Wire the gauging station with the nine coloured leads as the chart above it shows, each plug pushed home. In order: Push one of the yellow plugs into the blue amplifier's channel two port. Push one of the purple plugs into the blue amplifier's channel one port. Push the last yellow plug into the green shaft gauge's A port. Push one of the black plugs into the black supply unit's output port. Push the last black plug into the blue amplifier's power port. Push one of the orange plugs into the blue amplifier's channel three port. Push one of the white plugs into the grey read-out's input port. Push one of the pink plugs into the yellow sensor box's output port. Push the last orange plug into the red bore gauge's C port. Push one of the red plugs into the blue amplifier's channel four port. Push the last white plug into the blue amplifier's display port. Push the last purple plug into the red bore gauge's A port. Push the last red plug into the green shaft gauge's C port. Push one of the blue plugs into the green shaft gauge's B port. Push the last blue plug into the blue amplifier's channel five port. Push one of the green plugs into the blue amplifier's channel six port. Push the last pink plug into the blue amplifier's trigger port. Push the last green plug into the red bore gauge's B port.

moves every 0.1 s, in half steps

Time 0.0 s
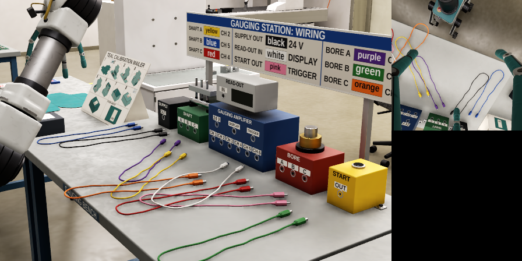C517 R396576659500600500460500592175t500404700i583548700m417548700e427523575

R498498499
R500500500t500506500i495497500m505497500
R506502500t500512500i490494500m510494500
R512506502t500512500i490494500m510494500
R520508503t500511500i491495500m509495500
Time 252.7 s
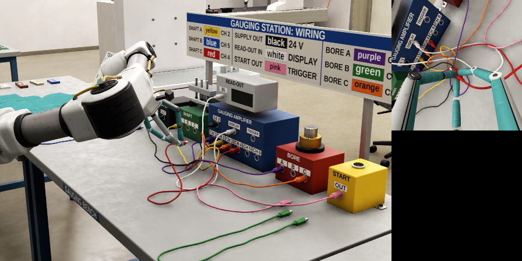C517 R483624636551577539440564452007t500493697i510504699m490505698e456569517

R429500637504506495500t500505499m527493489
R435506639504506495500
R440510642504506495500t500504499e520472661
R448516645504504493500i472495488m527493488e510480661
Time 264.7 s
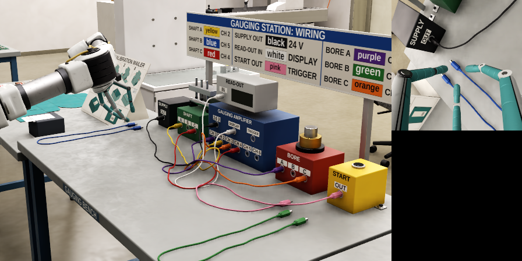C517 R432637754546583533432556453043t500472699i524514699m476514700e424573645

R513518517
R506510508
hold
hold
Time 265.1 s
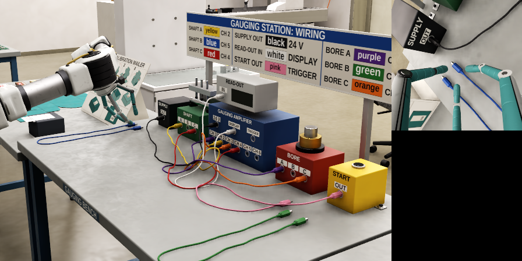C517 R434640756546582533432557453043t500472699i524514699m476514700e424574646

hold
R497498501498500499500
hold
hold
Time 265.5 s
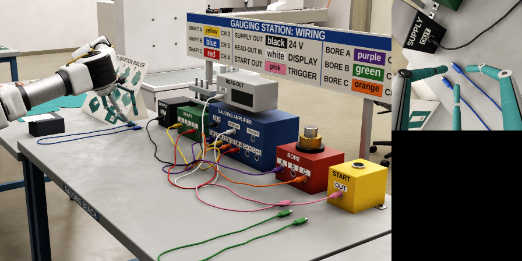C517 R434640756546583532433556452043t500472699i524514699m476514700e424575647

hold
R506514506501504498500t500505500i496498500m504497500
R515530513501510498500
R520542517501514498500t500505500i496498500m504497500
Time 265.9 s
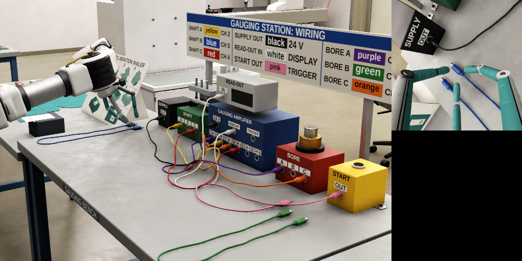C517 R436643757547582531431557454035t500476699i521512699m479512700e424575648

R520544517500514500500t500505500i496498500m504497500
R515536513500510500500t500505500i496498500m504498500
R508530509500506500500t500505500i496498500m505498500
R503522505t500505500i496498500m505498500
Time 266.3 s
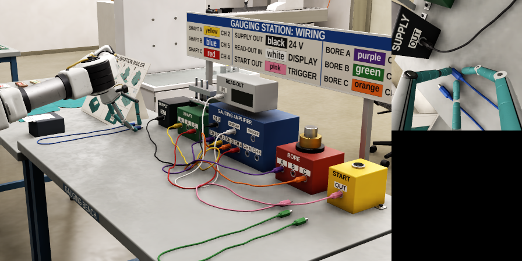C517 R438649759549583528429556458024t500482699i517509699m484509699e422579651

R499514502t500505500i496498500m504498500
R500512500t500505500i496500501m504499501
R500512500t500499500i496500501m504500501
R500512500500500500500i496500501m500502501
